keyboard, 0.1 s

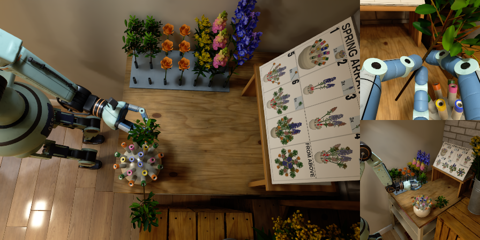R -69 712 212, 93 9 -36, -36 41 -84, 8, tips 0 -6 143, 12 9 148, -13 10 147. Base. Camera 955, 4 95 32, 100 -4 0

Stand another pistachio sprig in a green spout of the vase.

> a7 r2 s15 i1 e4 x8
